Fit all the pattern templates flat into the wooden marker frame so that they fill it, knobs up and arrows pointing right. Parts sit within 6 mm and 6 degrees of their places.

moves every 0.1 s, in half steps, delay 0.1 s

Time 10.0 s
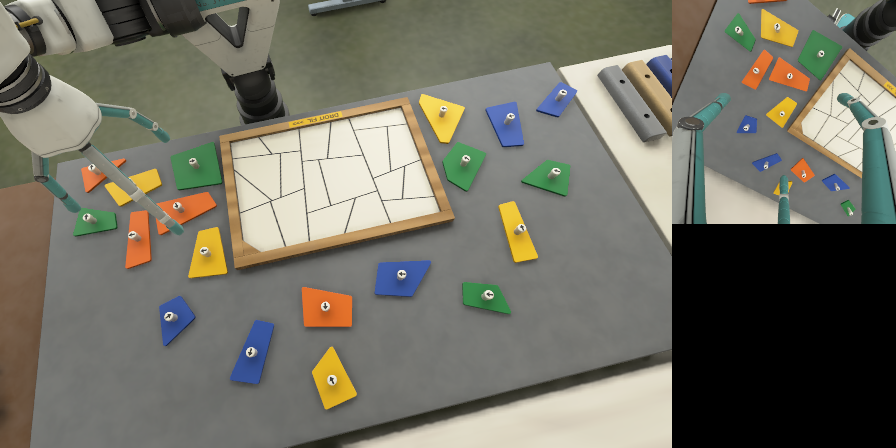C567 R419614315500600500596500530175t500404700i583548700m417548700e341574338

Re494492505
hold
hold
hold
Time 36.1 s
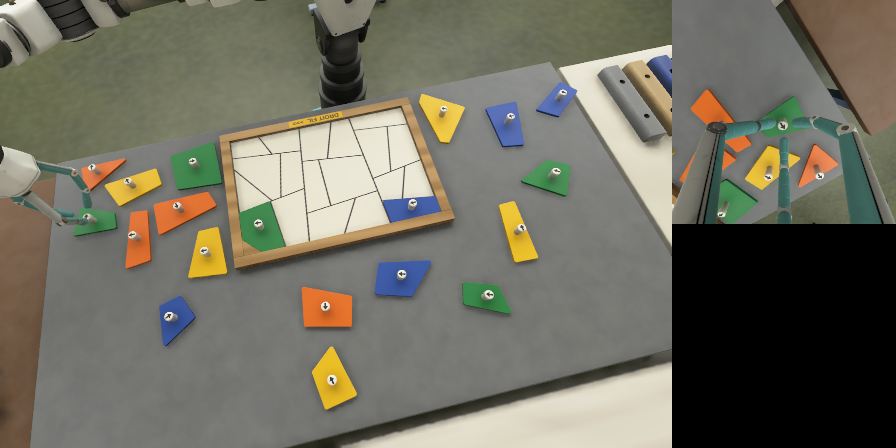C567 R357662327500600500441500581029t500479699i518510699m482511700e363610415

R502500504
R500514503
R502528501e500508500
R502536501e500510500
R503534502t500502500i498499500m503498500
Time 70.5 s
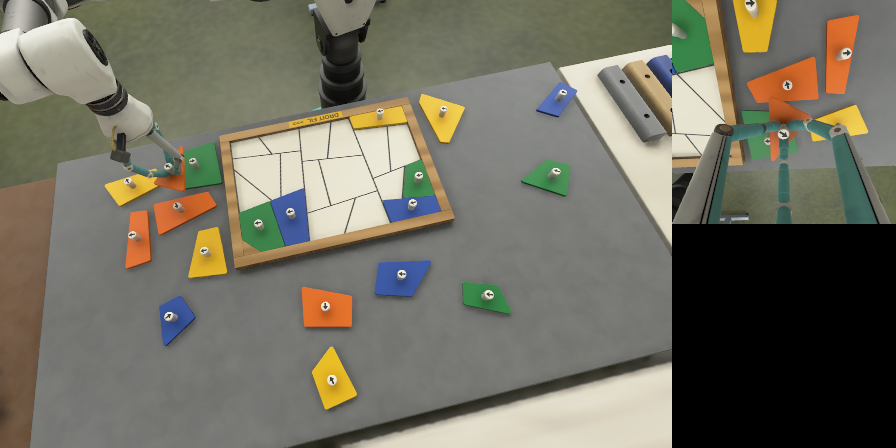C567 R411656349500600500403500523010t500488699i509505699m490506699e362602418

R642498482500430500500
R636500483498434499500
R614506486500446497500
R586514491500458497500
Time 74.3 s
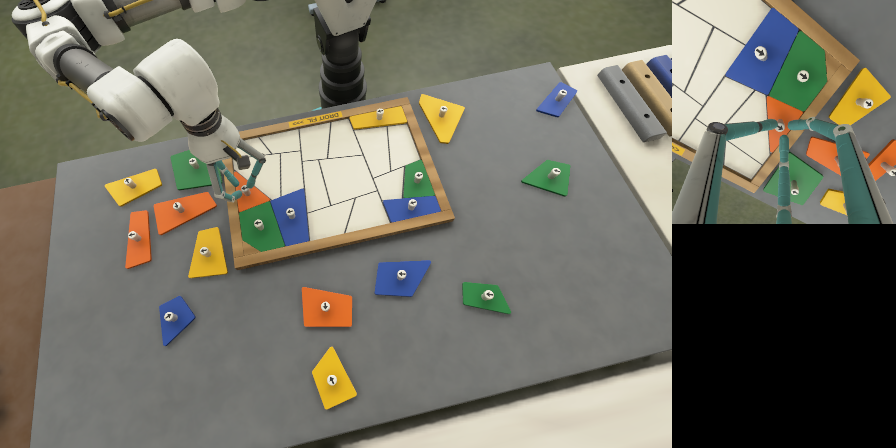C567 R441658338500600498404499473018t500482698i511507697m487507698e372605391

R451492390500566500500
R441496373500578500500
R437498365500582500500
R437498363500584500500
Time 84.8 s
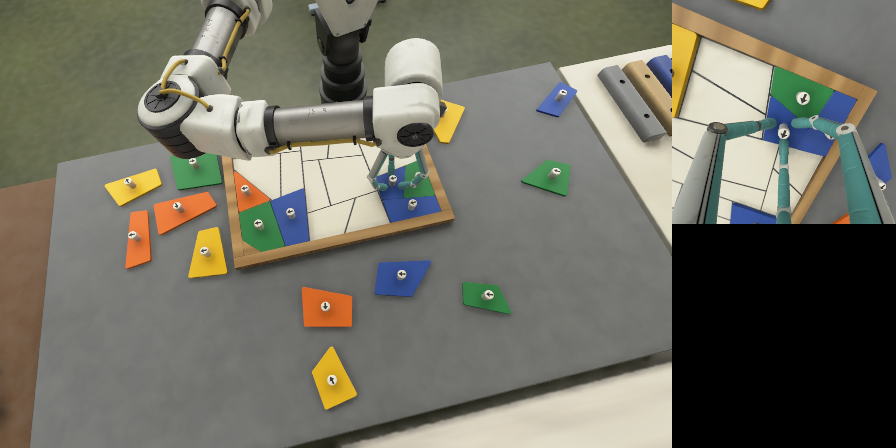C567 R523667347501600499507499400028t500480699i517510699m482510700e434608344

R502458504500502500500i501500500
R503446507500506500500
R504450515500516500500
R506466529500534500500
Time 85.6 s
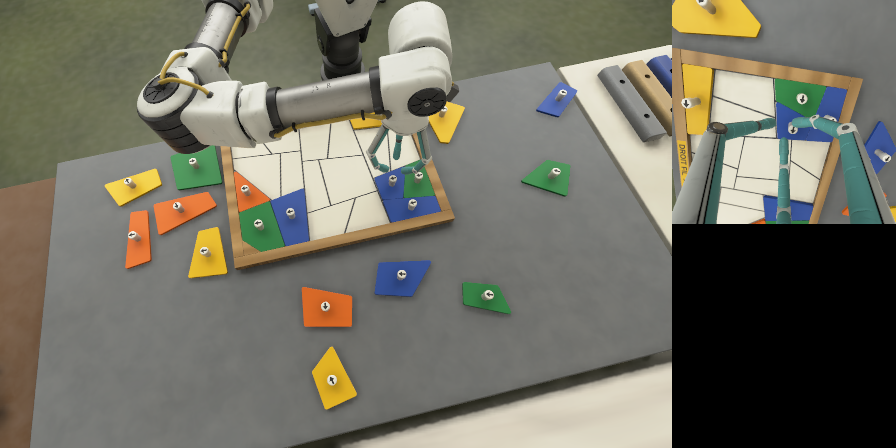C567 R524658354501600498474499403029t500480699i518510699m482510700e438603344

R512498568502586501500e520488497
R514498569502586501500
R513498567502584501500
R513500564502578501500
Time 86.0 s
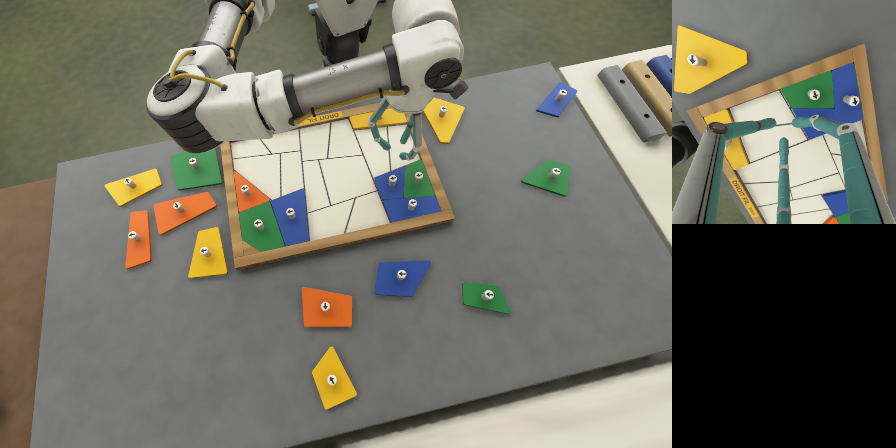C567 R526657365500600499430499428029t500480699i518510699m482510700e443601343

R510500551501566498500
R506498539501548498500
R504496525500530500500
R502498514
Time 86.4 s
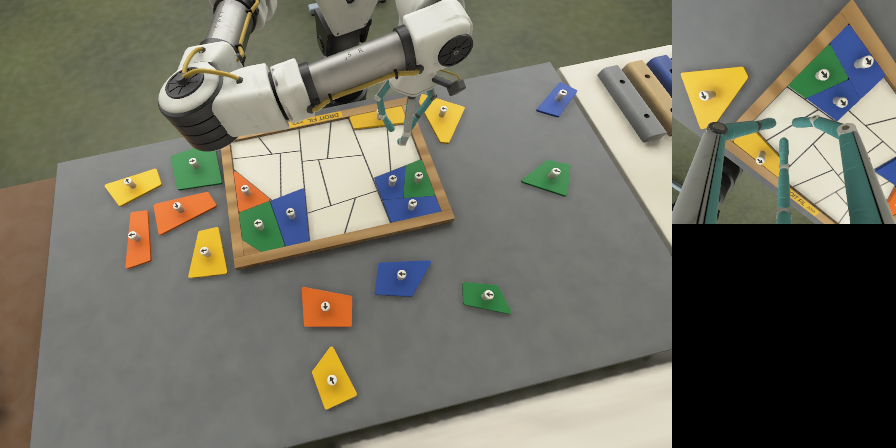C567 R528658373500600499409500458029t500480699i518510699m482510700e447600343

hold
hold
hold
hold
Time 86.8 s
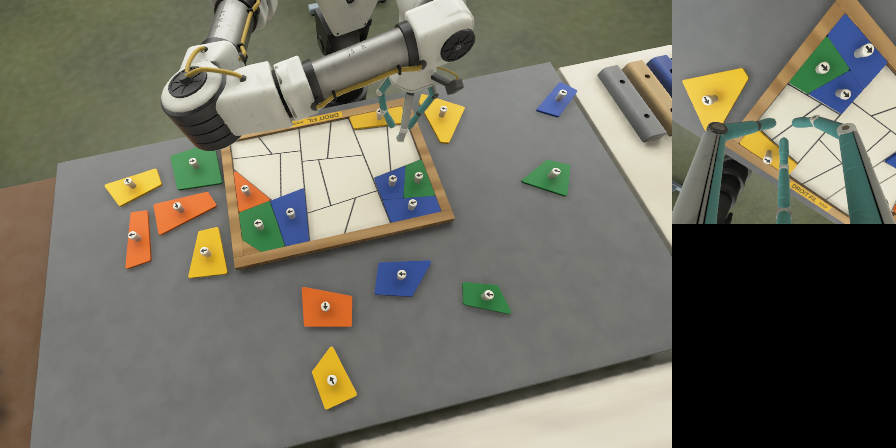C567 R528658374499600499408499461029t500480699i518510699m482510700e447600343

B498504508
B495511525
R505498504500500500500 B491519543
B488524555
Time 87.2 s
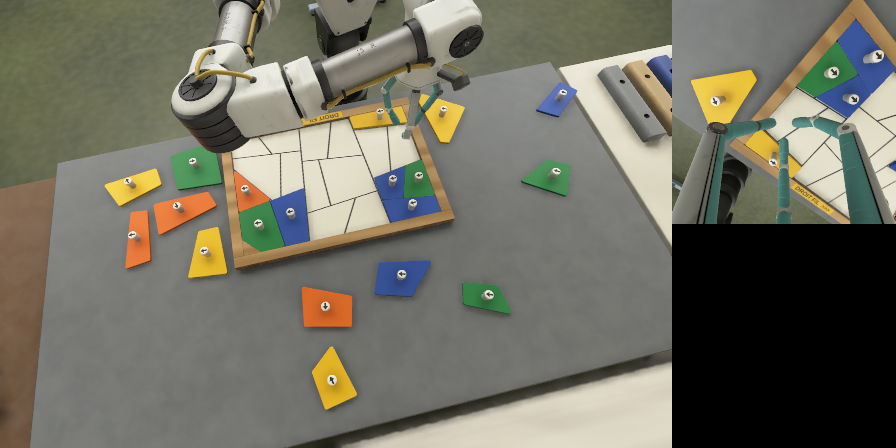C567 R535658379500600500410500456029t500480699i518510699m482510700e459600343

B487525557
B488522551
B492514536
hold
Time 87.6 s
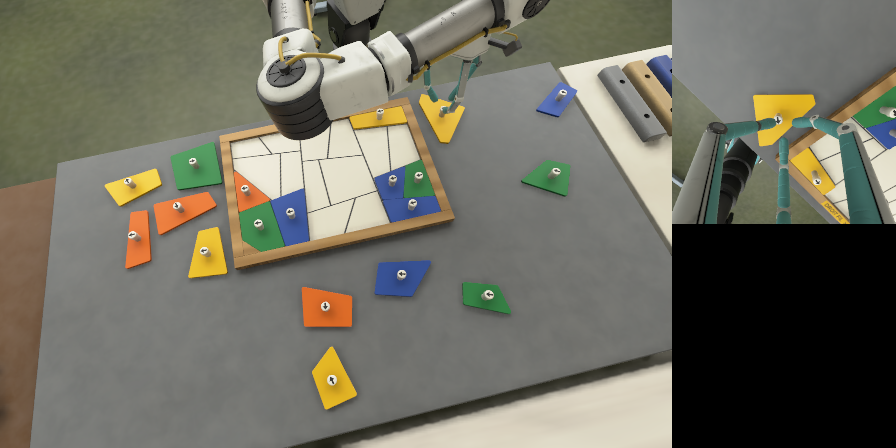C567 R557658395499600499417499444029t500479699i518510699m482510700e484600347

hold
hold
hold
hold
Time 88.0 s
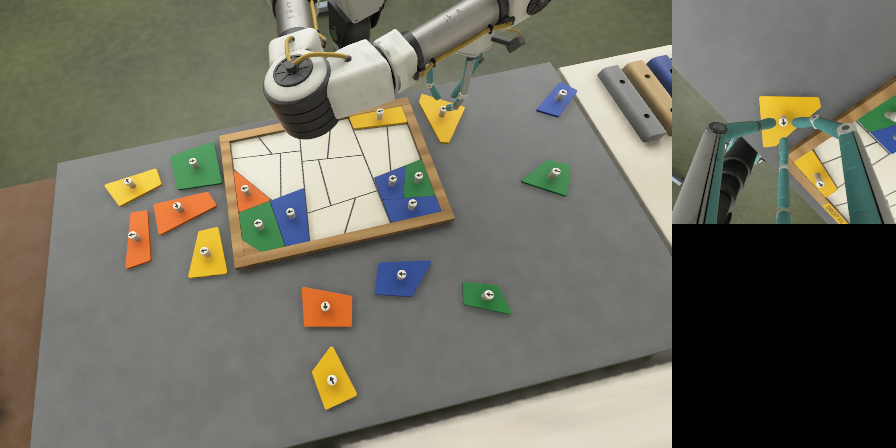C567 R555658394500600500418500443029t500479699i518510699m482510700e482600347

hold
hold
hold
hold
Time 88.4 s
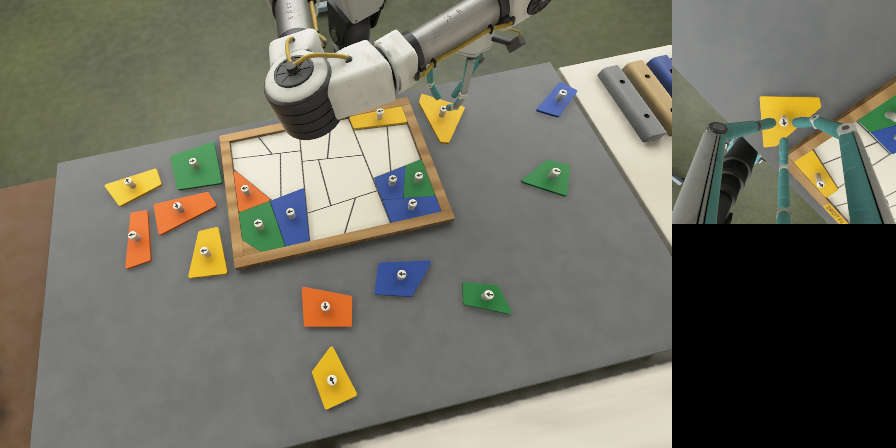C567 R556658395500600499418500443029t500479699i518510699m482510700e483600347

hold
R498514503
R498528503
R498542503
R499544502
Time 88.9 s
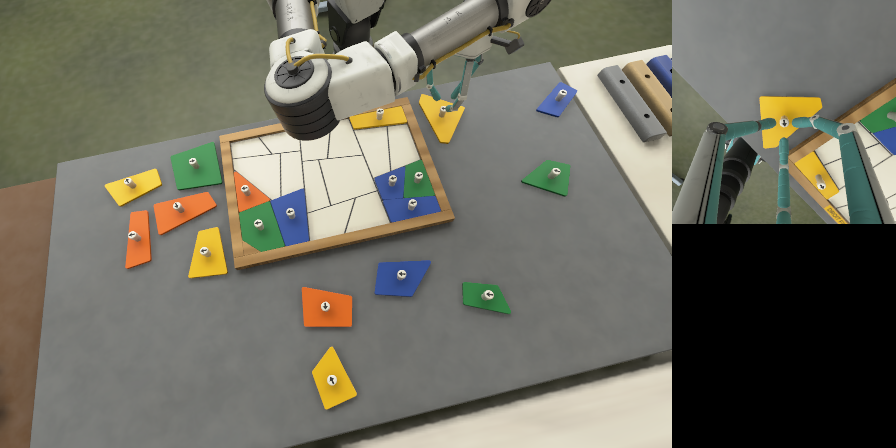C567 R555661395500600499418500443029t500479699i518510699m482510700e483602347

R500542503
R500536503t500502500i498499500m503499500
R500524503t500508500i493496500m504498500
Rt500509500i492495500m504498500
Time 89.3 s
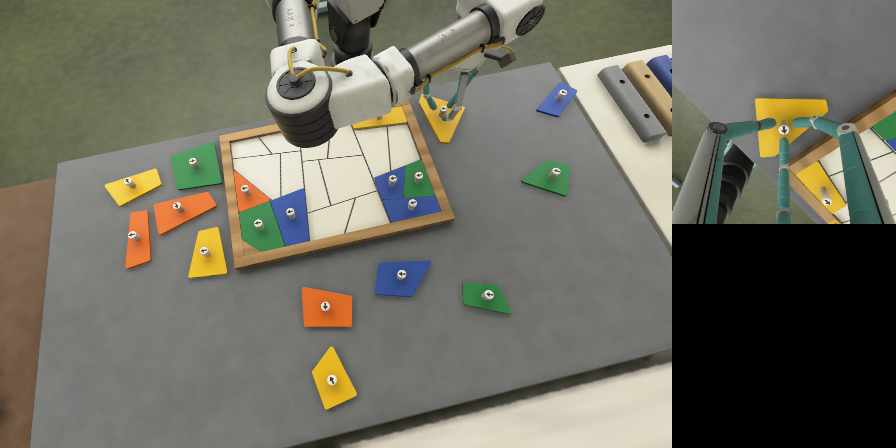C567 R555668395500600499418499443026t500481699i517510699m483510699e482606347

Rt500504500i496498500m504497500
Rt500503500i497498500m504497500
R500494503t500499500i501500500m504497500
R500488503t500504499i495497498m504498498
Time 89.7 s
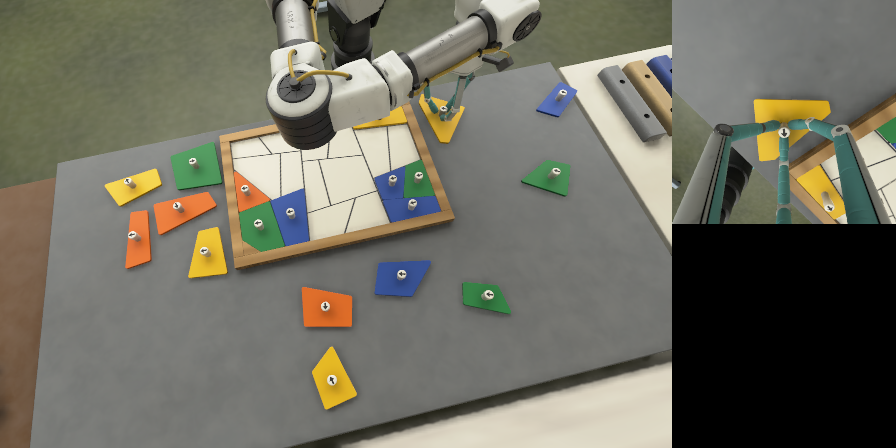C567 R555669395500600499418500443013t500487699i512507700m488506700e482606347

R500474503
R500462503t500505498i494497498m503499498
R500456503t500504499
R500456503i495496499m503498499
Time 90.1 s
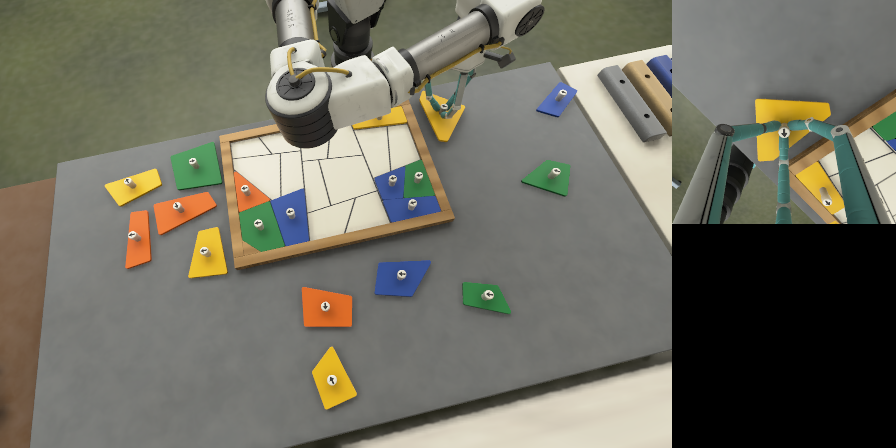C567 R555665395500600499418500443011t500489699i510507699m490506698e483604347

R500466503m504498499
R500478503t500504499i494495498m505497499
R502488504t500505498i493495497m506497498
hold
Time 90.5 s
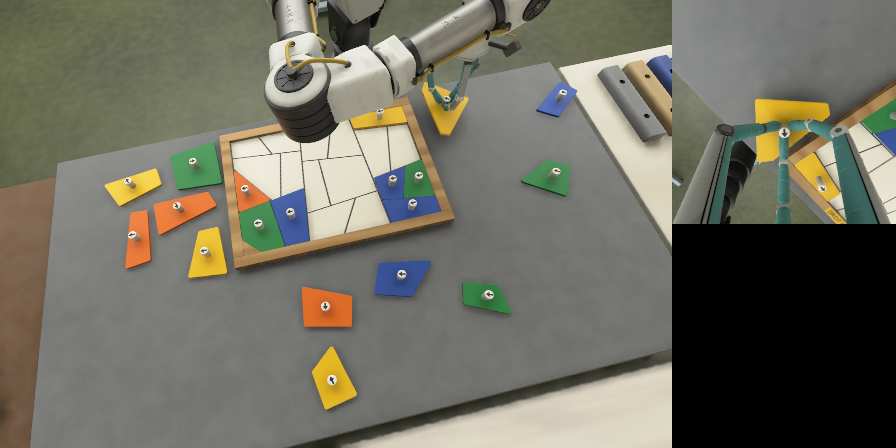C567 R555660395500600499418500443010t500489699i510506699m490505699e483602347

hold
R500498503
hold
R499496502
R491490499500498500500
R476484492500496500500
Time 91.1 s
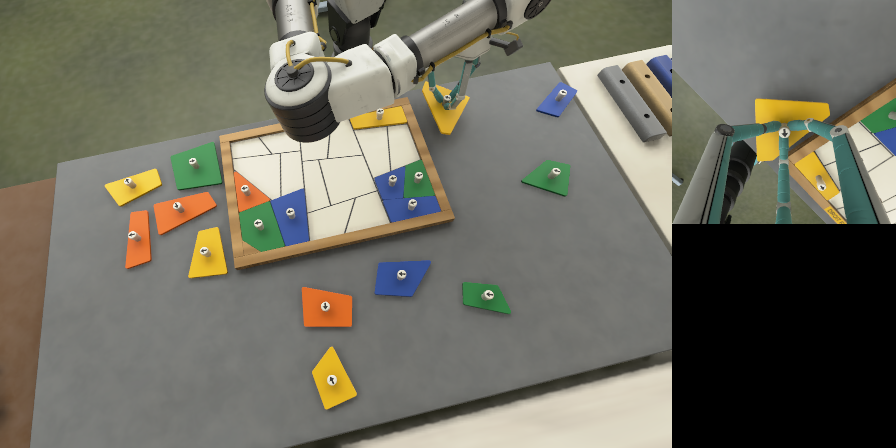C567 R555660395500600499418500443010t500489699i510506699m490505699e483601347

R445478477500492500500
R413478464500486500500
R385484451500482500500e349504504
R368490444500478500500e325510516
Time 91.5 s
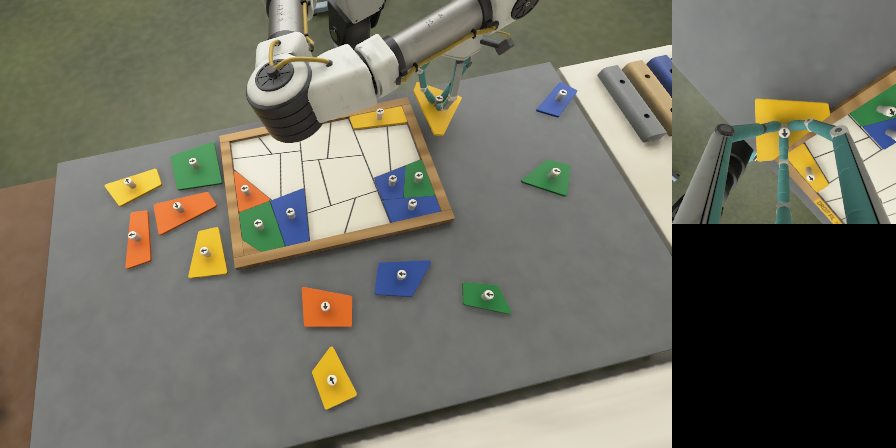C567 R545656390500600499421500439010t500489699i510506699m490505699e467601347

R359496442502476501500e313512533
R356498443502476501500e310516550
R355498444500476503500e311516566
R356498447499476502500e316514584
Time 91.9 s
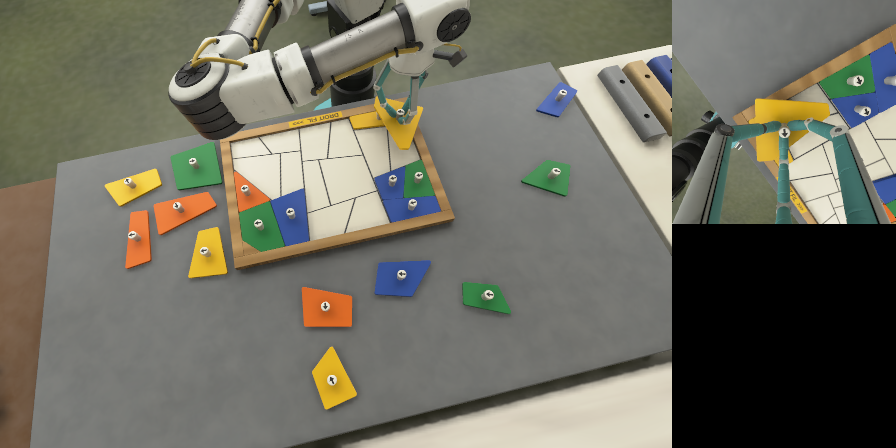C567 R521656380501600500430501428010t500489699i510506699m490505699e435603354

R354498449499476502500e326510601
R355498452499476502500e331506617
R354498453500476503500
R354496453499476502500
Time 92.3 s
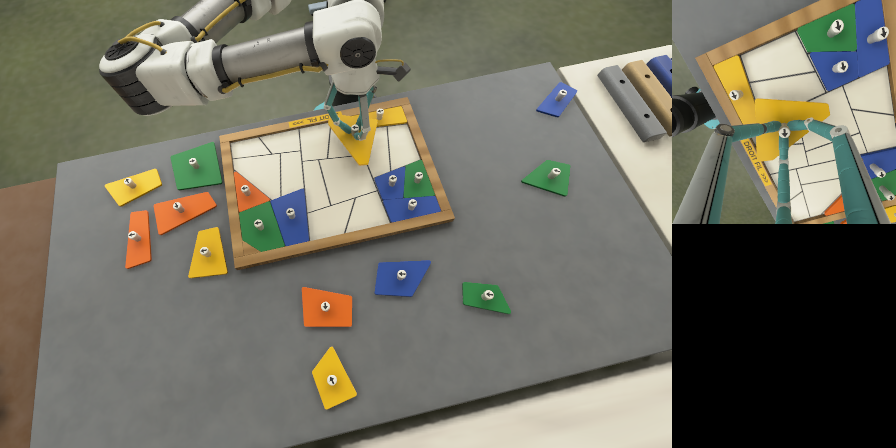C567 R496656371501600500441501419010t500489699i510506699m490505699e407605372

R354496453499476502500
R352496455499476502500i492494497m505499499
R355498459499478502500e418504633
R361500461499478502500e434508622
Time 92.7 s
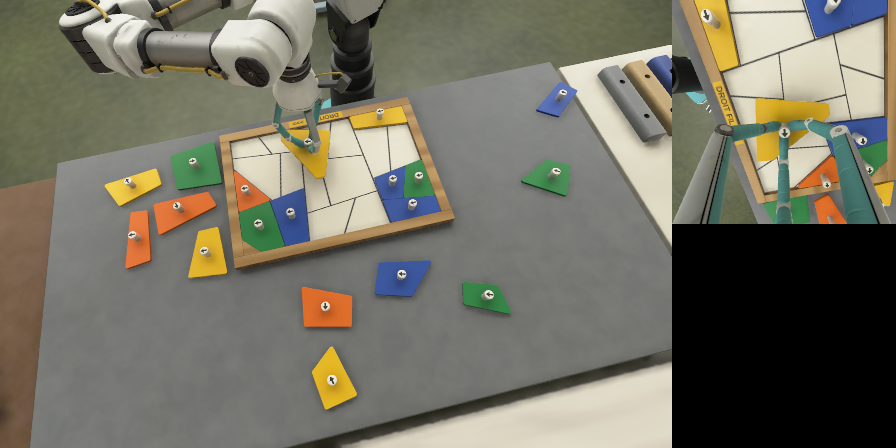C567 R471656362501600500453501412010t500489699i510506699m490506699e388604396

R385508468499482502500
R412514478499486502500
R449524488
R476530495499496502500
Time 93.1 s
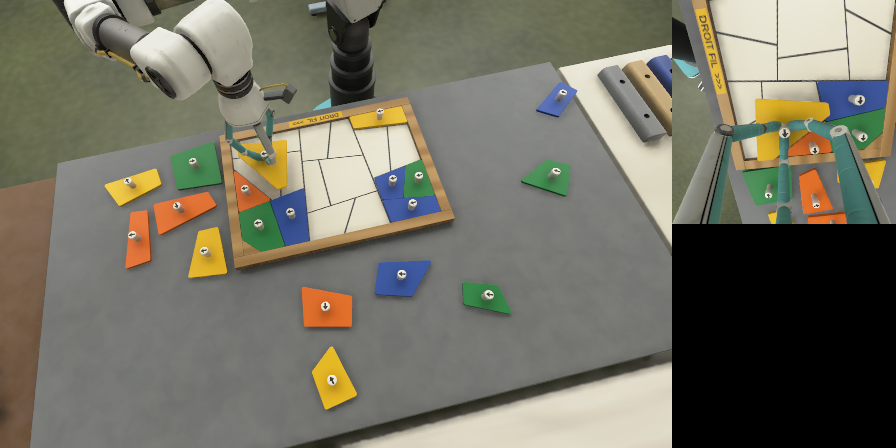C567 R452658357501600500462501408010t500489699i510506699m490506699e382605410

R493526500
R500518503
R500508503
hold
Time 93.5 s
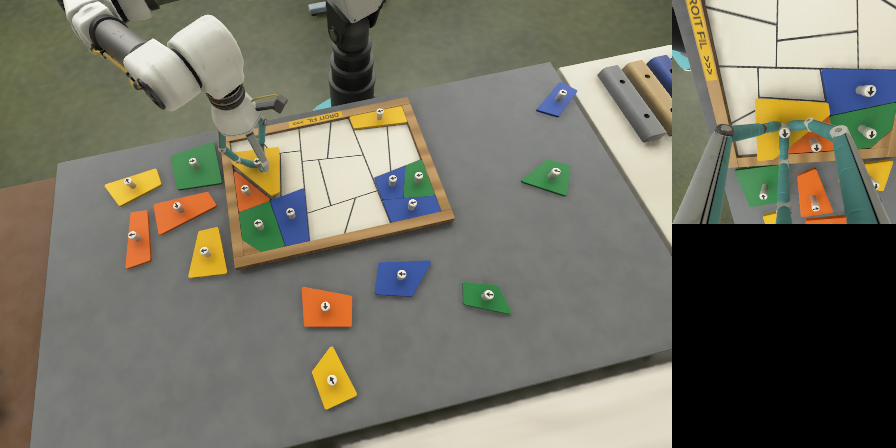C567 R449663356500600500463500407010t500489699i510506699m490506699e381605412

Rm506498498
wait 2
R502498504497500500500
R504502505493500500500
R504506505
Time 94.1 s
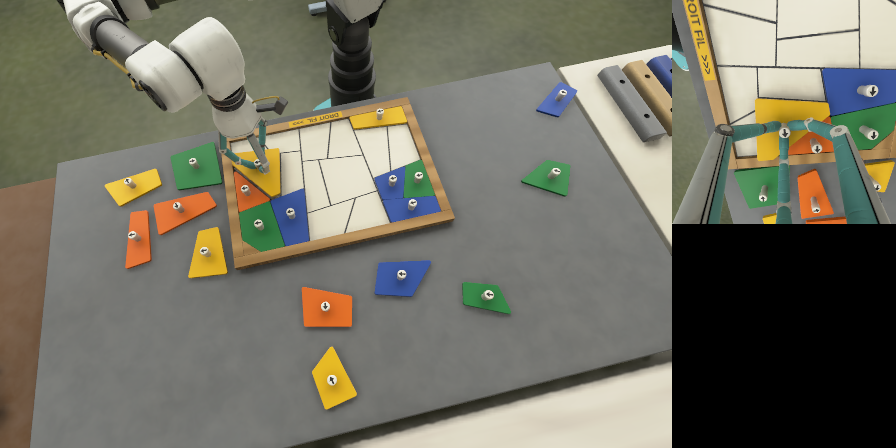C567 R450663356500600499463499407010t500489699i510506699m490506699e381605412

R501510506
R500510503
R499510502
R498506499
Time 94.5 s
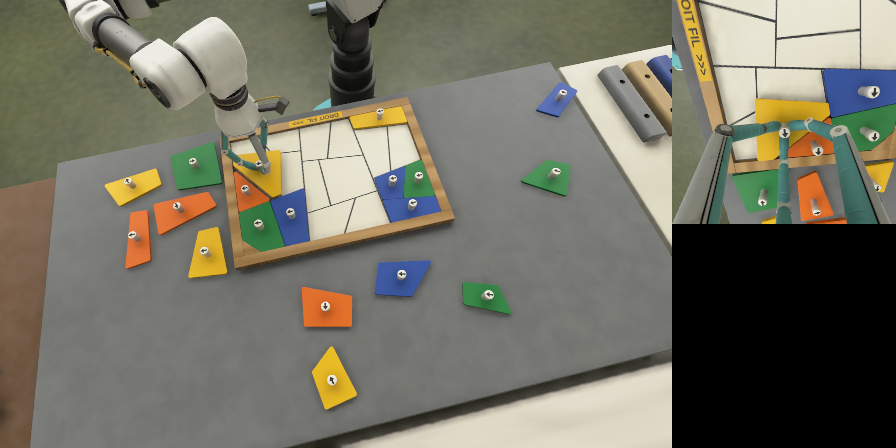C567 R450665356500600497463497407010t500489699i510506699m490506699e381605413

R495502496
R496500495
R498498496t500503499i494496497m505499498
R500498500t500501499i498499499m502500499
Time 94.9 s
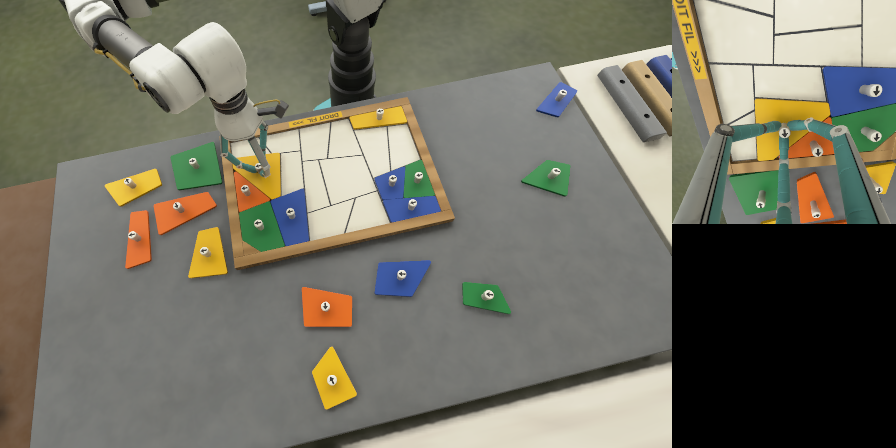C567 R449666355500600497463497407010t500489699i510506699m490505699e381605414

R500500500t500499500i500501500m499501500
Ri501501500
Rt500499500i502501500m498501500
Rt500498500i503502500m497501500
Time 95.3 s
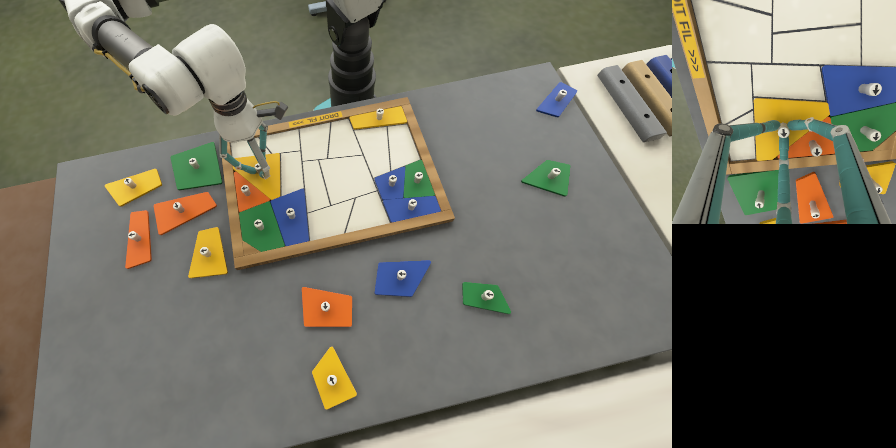C567 R449667355500600497463497407014t500486699i511507699m489506699e381605414

Rt500495500i506503500m494503500
Rt500493500m494503500
Ri504502500
R500494503t500498500
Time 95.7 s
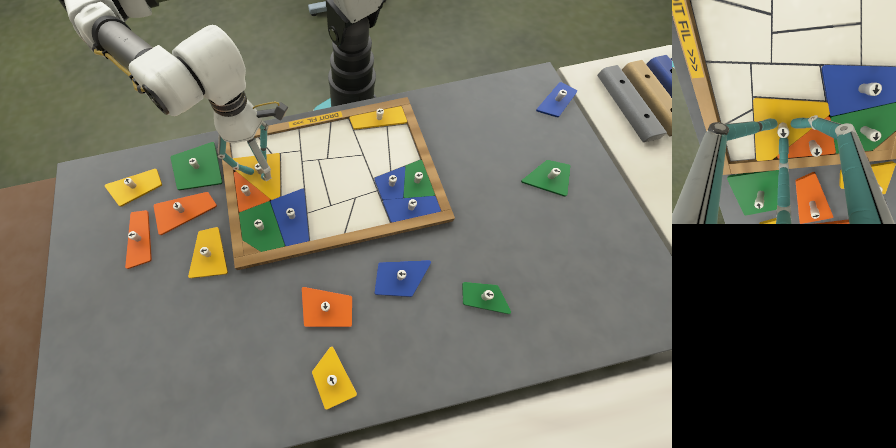C567 R449667355500600497463497407027t500479699i517510699m483509699e381605414

R500478503m499501501
R500462503
R493448503500504500500e501504498
R479448502500512500500e500506507
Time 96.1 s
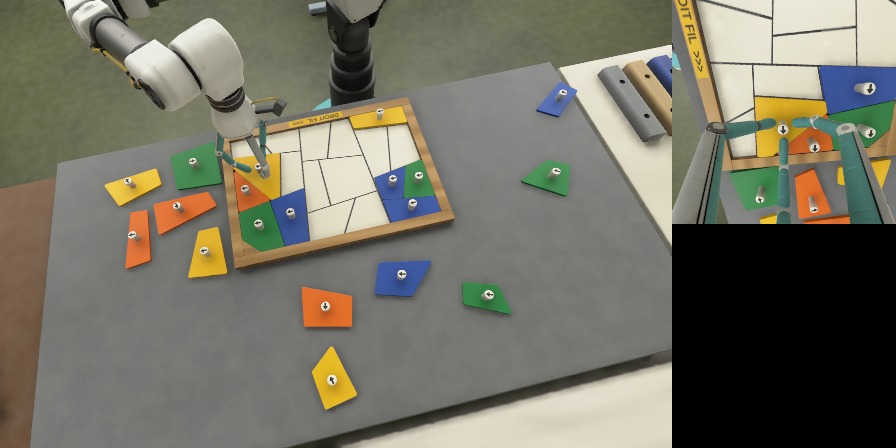C567 R449662355500600497462497407029t500480699i518510699m482510700e381605413

R447462498501528498500
R415478495501546498500e482482566
R380490492501562498500
R358496491500574500500
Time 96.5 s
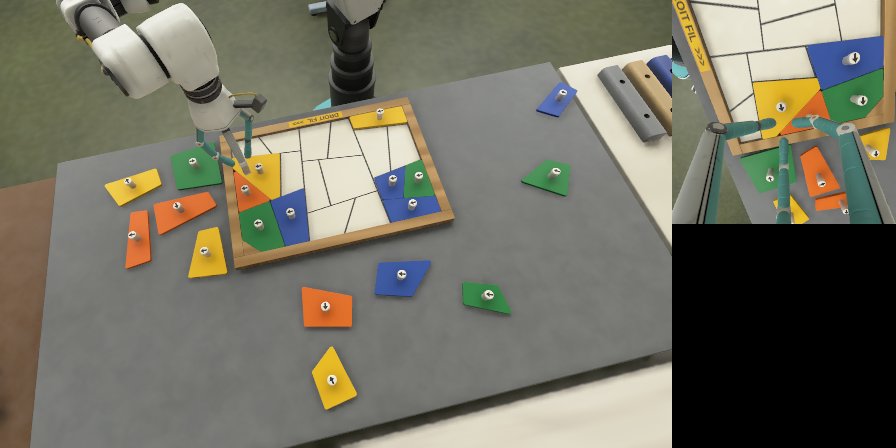C567 R436657354501600498443499418029t500480699i518510699m482510700e378603422

R348498488500580500500
R343498488500582500500e491492570
R343498488502582501500e495496551
R343498488502582501500e497498538
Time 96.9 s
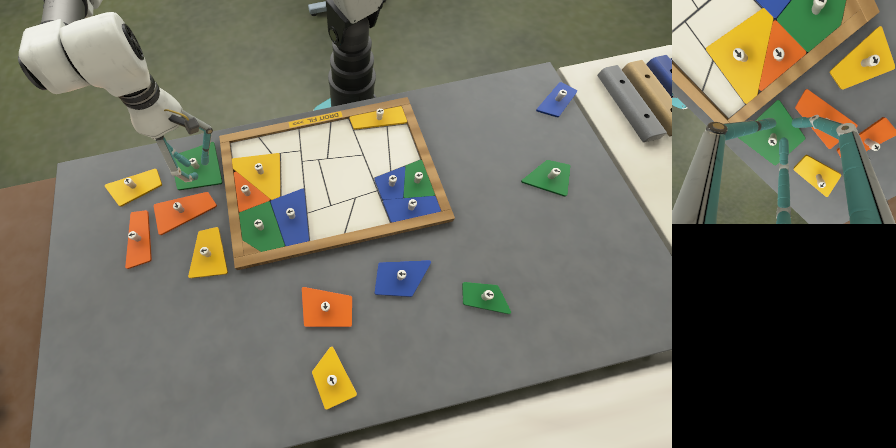C567 R410657352501600498411500454029t500480699i518510699m482510700e377601435

R346500487502582501500e499494522
R351500488502580501500e499494512
R368510491502568501500
R393518494502554501500
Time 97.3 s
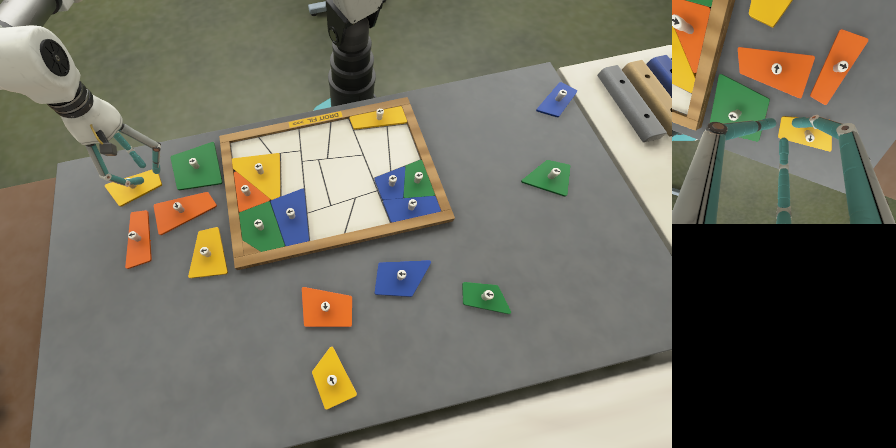C567 R384658349501600500400501499029t500480699i518510699m482510700e376600438

R434520496500536503500
R466516500499520502500
R489508502499508502500
hold
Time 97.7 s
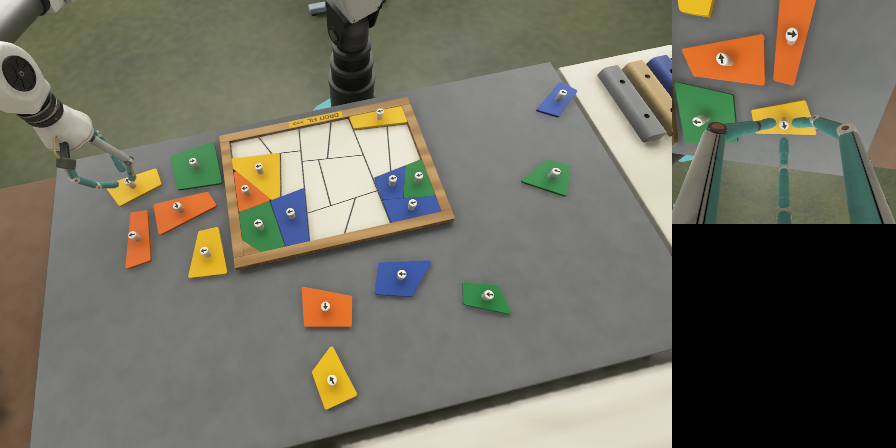C567 R375662349501600500401501515029t500480699i518510699m482510700e376600438

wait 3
R502496501
hold
R503496500
hold
hold
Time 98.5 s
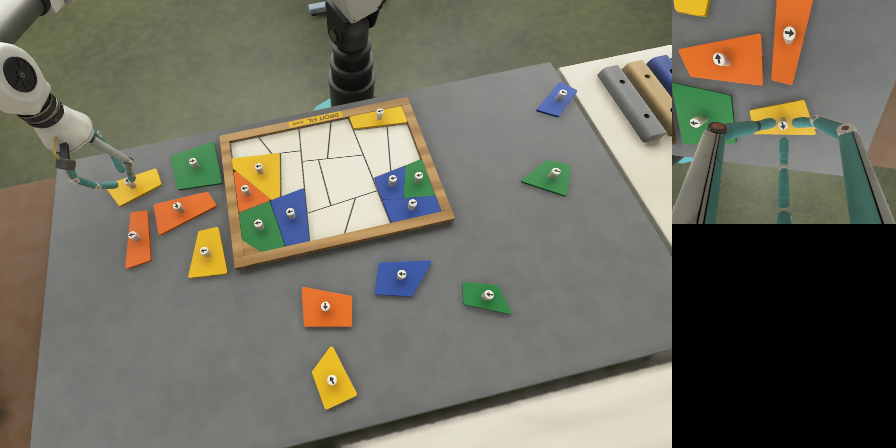C567 R375662349500600500401500515029t500480699i518510699m482510700e376600438

hold
R502514504
R501530506
R501538506e500518497
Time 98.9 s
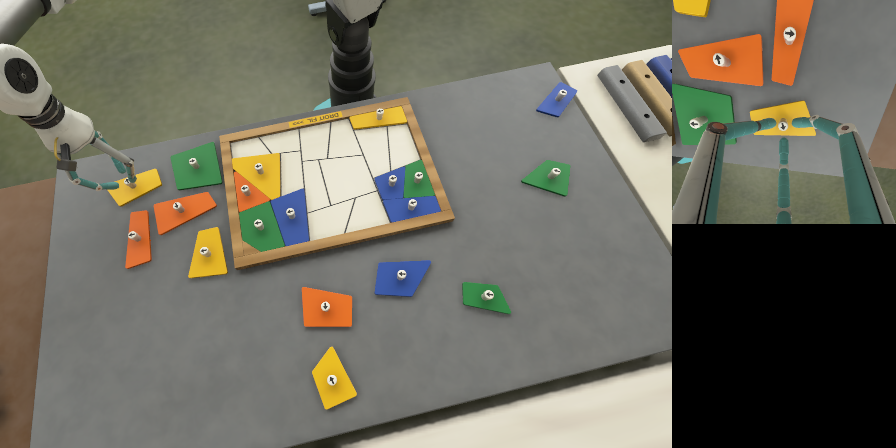C567 R375664349500600500401500515029t500480699i518510699m482510700e376600438

R502534504t500501501i498499500m503499500e500518497
R503522502t500507501i493496500m505497500
R500512503t500509500i492495500
R500502503t500506500i496498500m505497500
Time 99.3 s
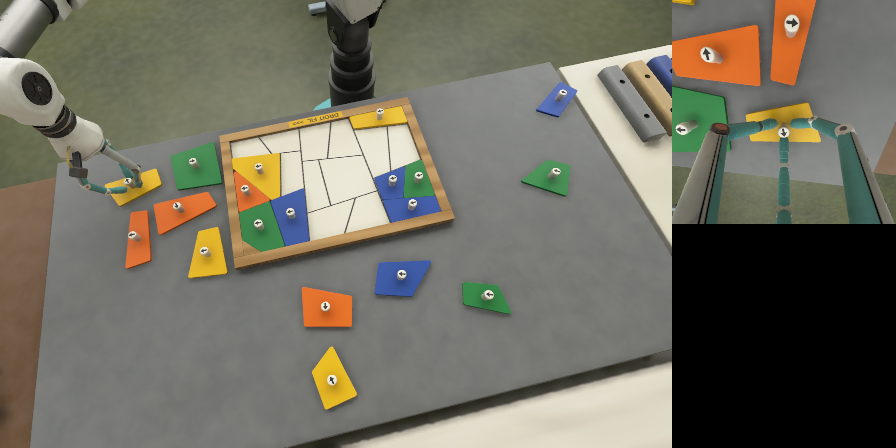C567 R375669349500600500401500515017t500486700i512507699m486508700e376602439

Rt500501500m501499500
R502492501t500504498i495497498m506497498
R502486501t500505498m505497498
R502474501
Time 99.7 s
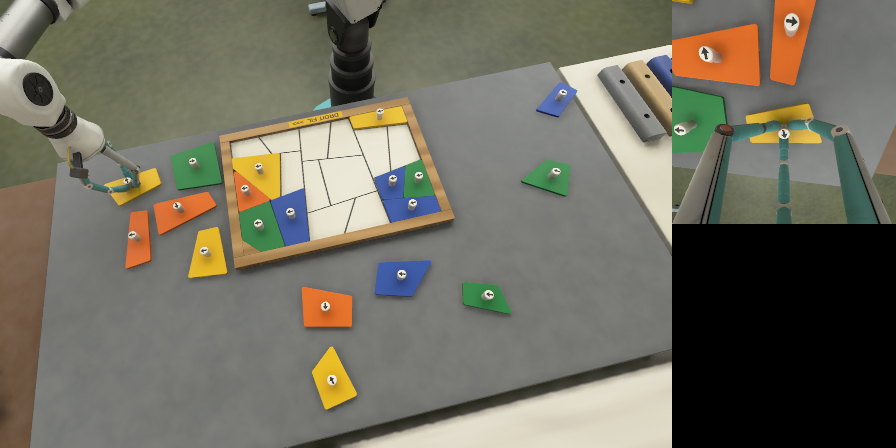C567 R375668349500600500401500515011t500489699i510506699m489506699e376602439

R500462503
R502454504
R502454504m505497498
R502466501i495497498
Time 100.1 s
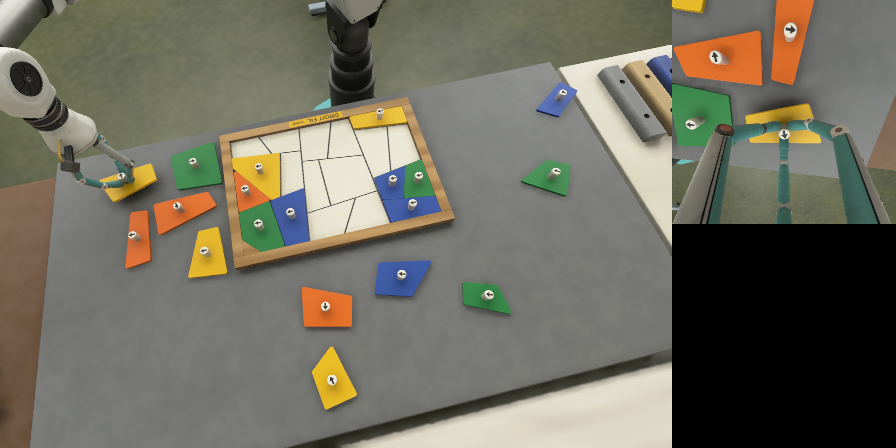C567 R375662349500600500401500515011t500489699i510506699m489506699e376600439

R502478501
Re500506490
Rt500504499
hold
